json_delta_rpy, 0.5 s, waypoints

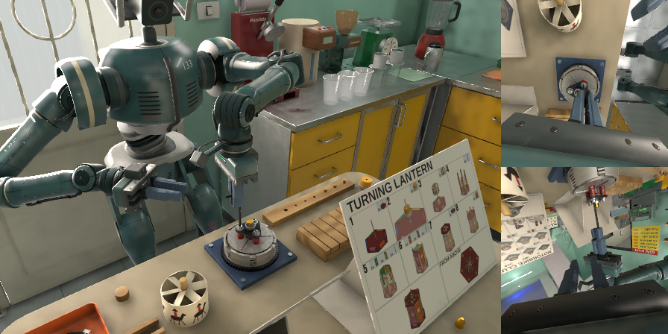R 443 -146 1013, 78 63 0, -63 78 -1, 22. L 503 -43 983, 0 1 -100, -98 18 1, 5. Base. Camera 1049 -415 1456, -69 52 -51, 60 80 1

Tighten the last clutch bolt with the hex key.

{"right": {"position": {"x": 0.1, "y": -0.2, "z": 0.1}, "rotation": {"roll": 0.0, "pitch": 0.1, "yaw": -0.1}}, "left": {"position": {"x": -6.1, "y": 3.2, "z": 0.0}, "rotation": {"roll": -0.8, "pitch": 0.3, "yaw": -51.4}, "grip": 0.00}, "base": {"forward": -0.1, "left": 0.1, "turn_left": 0.0}}
